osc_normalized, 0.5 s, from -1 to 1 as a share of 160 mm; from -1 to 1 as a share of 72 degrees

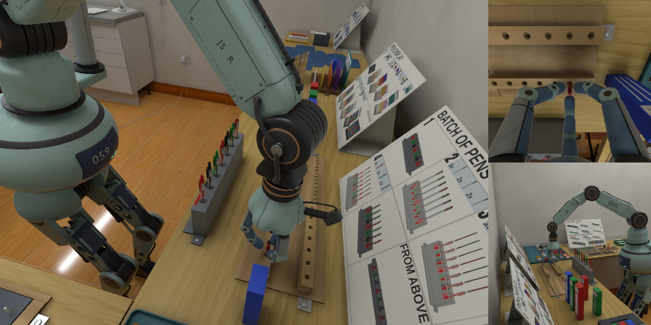R 550 -162 841, 0 0 -100, -51 -86 0, 17, tips 0 -17 146, 14 8 146, -15 9 146. Base. Camera 548 -459 1270, -15 77 -62, 97 24 6

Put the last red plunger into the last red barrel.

[0.000, 0.000, -0.002, 0.000, 0.000, 0.000, 0.90, 0.000, 0.038, -0.001, -0.033, -0.020, 0.001, 0.038, -0.019, 0.000, 0.000, 0.000, 0.000]
